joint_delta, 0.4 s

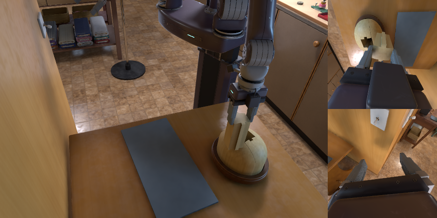R joints 49 8 21 131 114 46 0, 416 -371 408, 83 4 -55, 26 -91 32, 94. L joints 49 34 11 102 0 32 14, 329 492 281, 2 1 -100, 89 -46 1, 53. Torso joints 830. Base. Camera 878 796 816, -47 -59 -65, -78 62 1

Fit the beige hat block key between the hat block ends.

R500480543475498499502500 L584455494610496443600484 T503 B500500500
